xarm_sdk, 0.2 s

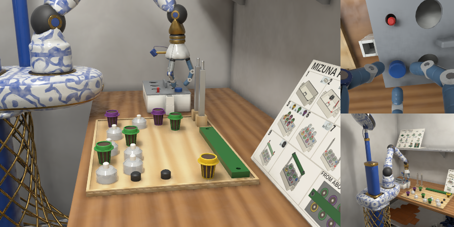R 511 57 115, 2 1 -100, 61 79 2, 42, tips 0 -29 146, 25 15 146, -25 15 147. Base. Camera 278 -1319 394, 14 95 -28, 99 -15 0
arm.set_servo_cartesian([510.8, 56.5, 114.7, 179.1, 0.5, 142.1])
arm.set_gripper_position(254)
arm.move_thumb(0.0, -29.2, 146.2)
arm.move_index(24.8, 15.0, 146.1)
arm.move_middle(-25.4, 15.1, 146.5)
base.move(0.0, 0.0, 0.0)

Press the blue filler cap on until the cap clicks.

arm.set_servo_cartesian([511.1, 56.1, 114.4, 179.1, 0.6, 142.1])
arm.set_gripper_position(249)
arm.move_thumb(0.0, -28.1, 146.2)
arm.move_index(24.6, 14.5, 146.3)
arm.move_middle(-24.0, 14.0, 146.4)
